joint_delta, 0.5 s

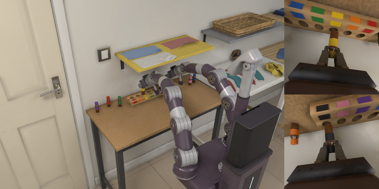R joints 1 23 18 67 4 22 -5, 695 -194 107, 77 1 -63, -1 100 1, 23. L joints -18 33 8 63 -28 30 36, 695 37 107, 76 0 -65, 0 100 0, 23. Torso joints 411. Base. Camera -606 872 1027, 71 -45 -54, -55 -84 -2

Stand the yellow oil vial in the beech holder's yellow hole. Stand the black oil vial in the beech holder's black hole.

R505512495487502506498496 L494514495483492509505496 B500500500
